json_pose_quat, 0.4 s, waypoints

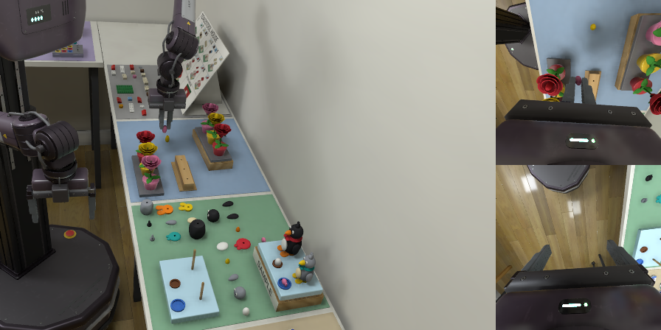R 389 -223 174, 0 0 -100, 71 71 0, 110. L 288 283 138, 0 0 -100, 70 71 0, 11. Base. Camera 1048 -773 975, -32 74 -59, 85 49 16
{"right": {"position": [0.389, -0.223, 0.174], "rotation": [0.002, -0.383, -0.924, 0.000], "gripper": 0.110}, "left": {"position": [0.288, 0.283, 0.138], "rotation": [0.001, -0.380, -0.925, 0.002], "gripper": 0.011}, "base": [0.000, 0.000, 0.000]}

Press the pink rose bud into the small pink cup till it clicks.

{"left": {"position": [0.296, 0.249, 0.152], "rotation": [0.001, -0.571, -0.821, 0.003], "gripper": 0.000}}
